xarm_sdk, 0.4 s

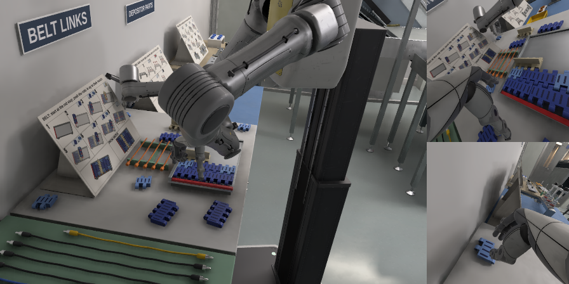R 633 -508 63, 27 -13 -95, -31 -95 4, 29, tips 15 28 134, 26 73 136, 7 73 135, -11 43 71. L 370 95 115, 0 1 -100, -63 78 0, 104, tips 9 10 133, 26 -112 135, 6 -113 136, -11 -44 71. Base. Camera 429 1035 729, -12 -87 -48, -99 10 6
right.set_servo_cartesian([632.8, -508.4, 63.1, 177.7, -17.5, -17.6])
right.set_gripper_position(234)
right.move_thumb(14.9, 28.2, 134.3)
right.move_index(25.8, 72.7, 135.5)
right.move_middle(6.7, 73.3, 135.0)
right.move_ring(-10.9, 43.2, 71.0)
left.set_servo_cartesian([370.1, 95.0, 115.5, 179.9, 0.4, -140.9])
left.set_gripper_position(850)
left.move_thumb(8.7, 10.5, 132.9)
left.move_index(26.0, -112.3, 134.9)
left.move_middle(6.4, -112.8, 135.7)
left.move_ring(-11.2, -43.7, 70.9)
base.move(0.0, 0.0, 0.0)

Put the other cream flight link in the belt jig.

right.set_servo_cartesian([647.1, -513.1, 53.5, 177.4, -17.9, -18.0])
right.set_gripper_position(233)
right.move_thumb(14.8, 28.4, 134.2)
left.set_servo_cartesian([369.4, 94.8, 115.7, 179.9, 0.4, -140.9])
left.set_gripper_position(846)
left.move_thumb(8.9, 10.1, 133.0)
left.move_index(25.9, -112.4, 135.2)
left.move_middle(6.4, -112.9, 135.7)
left.move_ring(-11.2, -43.7, 71.0)
base.move(-0.1, 0.1, 0.0)
